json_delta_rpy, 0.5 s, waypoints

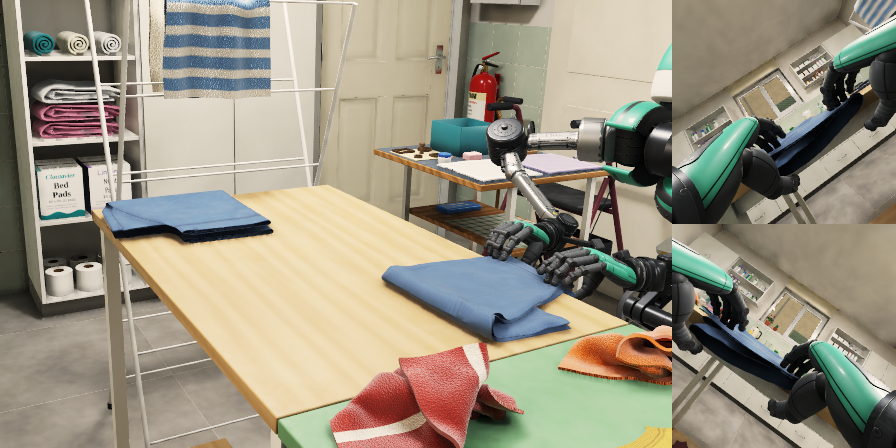R 579 -103 -11, 80 18 -57, 55 14 82, 51, tips 15 15 124, 21 81 125, 4 81 126, -12 78 122, -27 78 109. L 580 28 -13, 79 -24 -56, -54 16 -83, 56, tips 15 -16 124, 21 -94 125, 4 -81 126, -13 -80 122, -28 -78 109. Base. Camera 1565 903 478, -49 -82 -29, -86 50 3

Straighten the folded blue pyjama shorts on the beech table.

{"right": {"position": {"x": -1.4, "y": 1.1, "z": 6.4}, "rotation": {"roll": 0.1, "pitch": 0.1, "yaw": 0.0}, "grip": 0.37, "thumb": {"thumb_x": 0.0, "thumb_y": 7.5, "thumb_z": 0.0}, "index": {"index_x": 0.0, "index_y": -10.3, "index_z": 0.1}, "middle": {"middle_x": 0.0, "middle_y": -8.1, "middle_z": -0.2}, "ring": {"ring_x": 0.0, "ring_y": -10.2, "ring_z": 0.1}, "little": {"little_x": -0.1, "little_y": -8.3, "little_z": 0.0}}, "left": {"position": {"x": -0.3, "y": -1.0, "z": 6.2}, "rotation": {"roll": 0.0, "pitch": 0.1, "yaw": 0.0}, "grip": 0.48, "thumb": {"thumb_x": 0.0, "thumb_y": -5.4, "thumb_z": 0.0}, "index": {"index_x": 0.1, "index_y": 0.5, "index_z": 0.1}, "middle": {"middle_x": 0.0, "middle_y": 8.3, "middle_z": -0.6}, "ring": {"ring_x": 0.0, "ring_y": 9.0, "ring_z": -0.6}, "little": {"little_x": 0.0, "little_y": 8.3, "little_z": 0.0}}}
